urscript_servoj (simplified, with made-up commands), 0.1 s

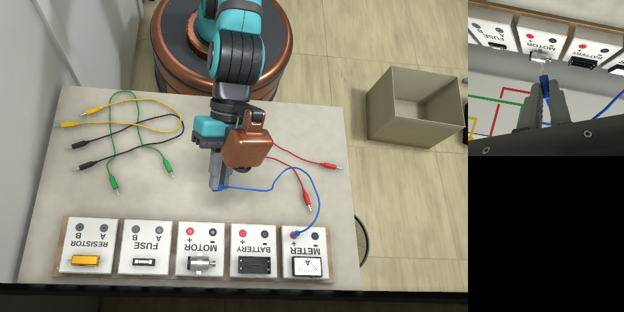R joints -21 2 107 -8 21 -16, 786 264 160, 74 23 -63, -53 78 -34, 11. Camera 983 293 789, -38 -3 -92, -37 92 12
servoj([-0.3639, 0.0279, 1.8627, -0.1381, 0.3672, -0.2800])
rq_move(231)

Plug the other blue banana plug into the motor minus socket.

servoj([-0.3503, 0.0967, 1.9142, -0.0789, 0.0601, 0.0213])
rq_move(254)
